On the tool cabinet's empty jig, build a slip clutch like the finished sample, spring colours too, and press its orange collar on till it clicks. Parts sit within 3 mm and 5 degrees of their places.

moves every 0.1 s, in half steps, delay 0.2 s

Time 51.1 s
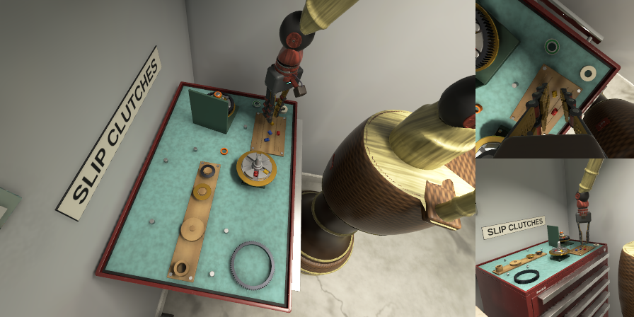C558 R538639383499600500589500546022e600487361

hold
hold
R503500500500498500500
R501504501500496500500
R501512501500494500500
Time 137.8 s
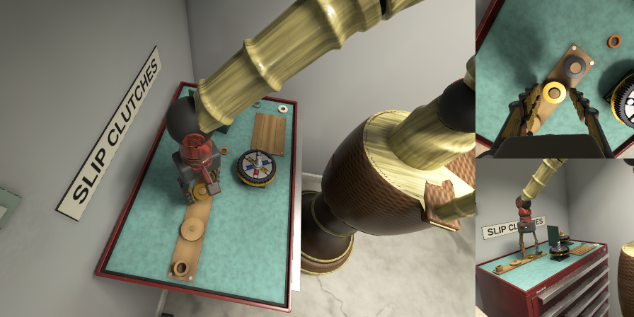C558 R485642312500600500585500552060e569508330

R503494500500500500480
hold
R503496500
hold
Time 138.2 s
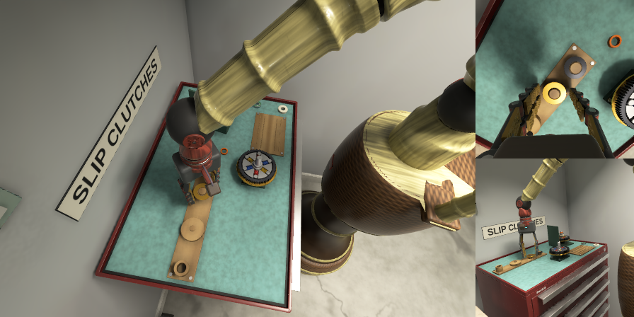C558 R485642312500600500585500552060e568509330

hold
hold
hold
hold
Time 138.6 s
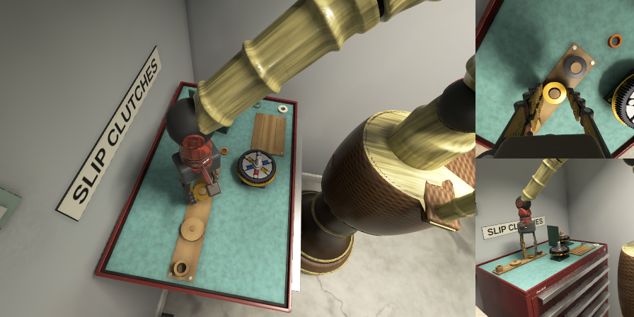C558 R485642312500600500585500552049e568509330

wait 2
R503494503500500500490
R503484503
R506468503
R521442511
